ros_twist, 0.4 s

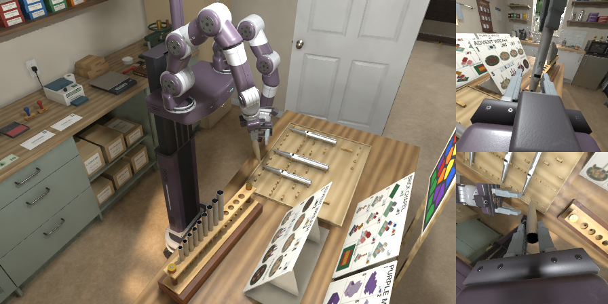R 357 -108 342, -3 32 -95, 61 -74 -27, 25. L 352 -18 246, 37 -93 3, -93 -37 -9, 40. Base. Camera 810 -1109 1147, -38 67 -63, 87 49 0

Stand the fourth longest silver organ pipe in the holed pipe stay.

right_twist: {linear: {x: -0.038, y: -0.148, z: 0.065}, angular: {x: -0.21, y: -0.09, z: 0.55}}
right_gripper: {position: 0.010}
left_twist: {linear: {x: 0.088, y: 0.050, z: -0.108}, angular: {x: 0.39, y: 0.68, z: 0.70}}
left_gripper: {position: 0.036}
cmd_vel: {linear: {x: 0.000, y: 0.000}, angular: {z: 0.000}}
